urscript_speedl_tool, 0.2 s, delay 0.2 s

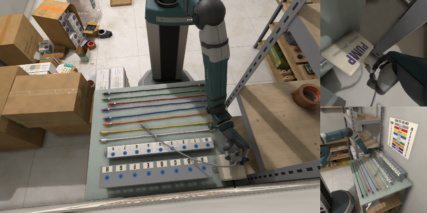R 268 710 92, -28 11 -95, 96 0 -28, 0, tips 18 36 106, 21 54 108, 7 45 62. Base. Camera 827, -3 90 44, 100 3 0

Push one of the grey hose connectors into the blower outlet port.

speedl(in_tool([0.022, 0.005, 0.008, 0.00, 0.00, 0.00]), a=5)
rq_move(254)
set_thumb([0.000, 0.000, 0.000])
set_index([0.000, 0.000, 0.000])
set_middle([0.000, 0.000, 0.000])
set_base([0.000, 0.000, 0.00])
